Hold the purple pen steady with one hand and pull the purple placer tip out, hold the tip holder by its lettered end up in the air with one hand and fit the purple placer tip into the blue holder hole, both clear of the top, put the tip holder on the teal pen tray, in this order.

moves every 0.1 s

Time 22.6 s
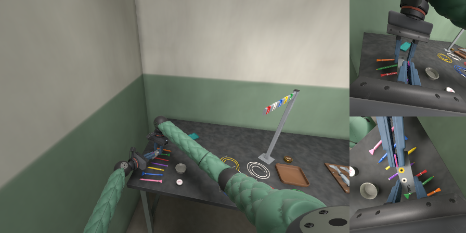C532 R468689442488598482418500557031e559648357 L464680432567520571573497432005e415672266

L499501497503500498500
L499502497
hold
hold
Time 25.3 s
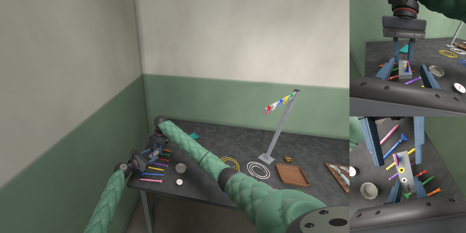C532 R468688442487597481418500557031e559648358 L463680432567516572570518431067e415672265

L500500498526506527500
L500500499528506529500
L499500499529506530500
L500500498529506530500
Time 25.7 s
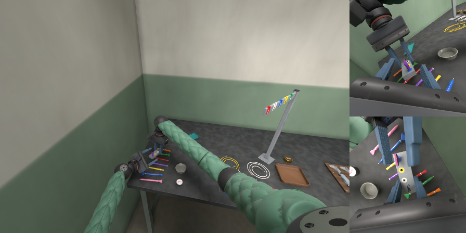C532 R468688442487597481418500557031e559648358 L463681432567515573545570445067e415673265

L500500498529507530500
L500500498527506527500
L499500498524505524500e500495507
L499499498518504519500
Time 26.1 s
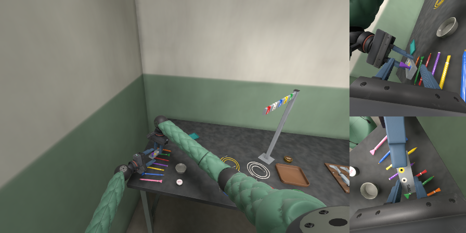C532 R468688442487597481418500557031e559648358 L464682432567513573506597477067e415673265

L499498499512503514500
L500498499507502507500
L500498499
hold
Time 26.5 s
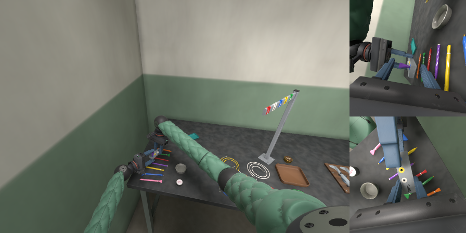C532 R468689442487597481418500557031e559648358 L463683432568513572493599489067e414672265

hold
hold
L499498498500500500461
hold
hold
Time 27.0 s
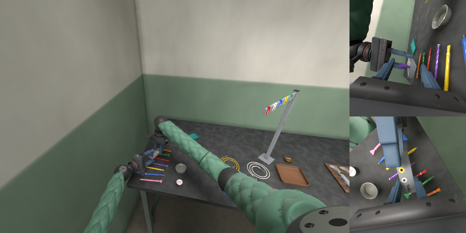C532 R468689442487597481418500557031e559648358 L463683432568513572493599489057e414672265

hold
hold
hold
hold
hold
L500498499500500500505
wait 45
L500497499500500500522
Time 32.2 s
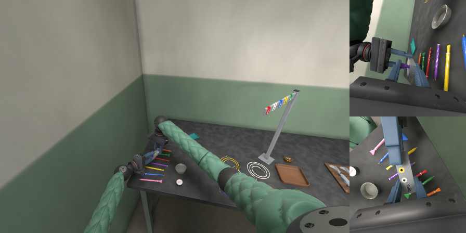C532 R468688442487597481418500557031e559648358 L463683432568513572493599489034e414672265

hold
L500498499
hold
L497498495
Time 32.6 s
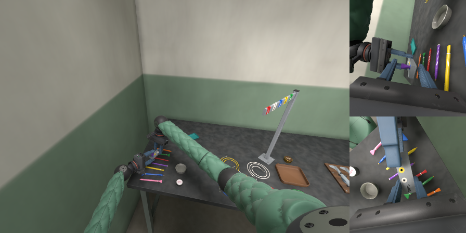C532 R468689442487597481418500557031e559648358 L463683432568513572493599489056e414672265

L492497490
L485494482
L478491473
R502498501 L478488465
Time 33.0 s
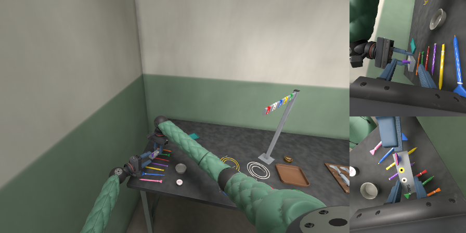C532 R468689442487597481418500557031e559648357 L459681426568513572492599489056e409675258

R506498505501502499500 L483483462
R513498513501504499500 L490483466
R521499521501505499500 L495486476
R529500530502507499500 L498491486
